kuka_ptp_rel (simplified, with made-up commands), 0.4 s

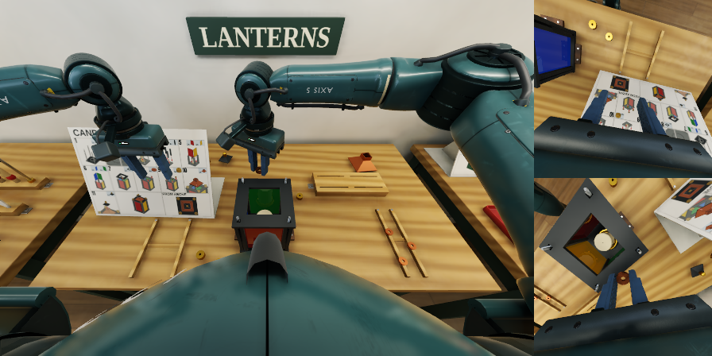R joints 99 11 -97 89 -80 85 -73, 438 21 230, 0 0 -100, 50 87 0, 22. L joints 111 62 -106 116 -80 89 -128, 401 272 251, -2 2 -100, 1 100 2, 52. Torso joints 500. Base. Head 0 49. Camera 108 0 565, 66 0 -75, 0 -100 0

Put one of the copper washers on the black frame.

R: PTP_REL {A1 -1.35, A2 -6.64, A3 0.00, A4 -6.76, A5 -0.32, A6 -0.21, A7 0.29}
R: GRIP(0.2)
